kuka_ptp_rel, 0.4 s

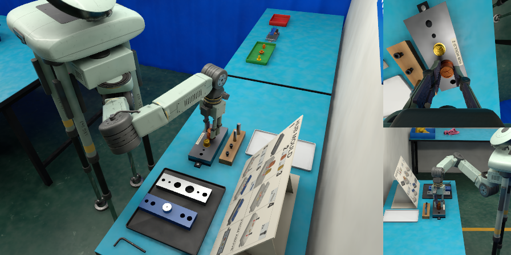R joints 32 108 -74 123 -64 93 1, 527 209 868, -5 0 -100, -100 -6 5, 29. Torso joints 544. Base. Camera 1137 -389 1620, -59 48 -65, 66 75 -4

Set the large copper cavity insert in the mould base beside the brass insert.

PTP_REL {A1 -0.10, A2 0.10, A3 -0.28, A4 -0.09, A5 -0.44, A6 -0.04, A7 -0.09}
GRIP(0.4)
